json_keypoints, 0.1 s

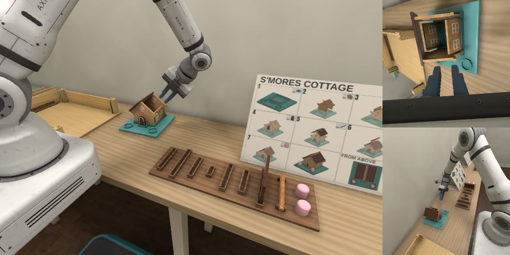R 499 -118 155, -2 67 -74, 3 -74 -67, 17. Camera -109 -502 448, 78 35 -52, 40 -92 -1
{"arm": {"points": [501.2, -198.6, 243.8, 498.7, -104.3, 167.2, 500.0, -132.1, 142.2]}}

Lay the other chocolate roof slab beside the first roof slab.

{"arm": {"points": [477.8, -243.8, 248.8, 475.2, -157.6, 163.3, 476.5, -187.7, 141.1]}}
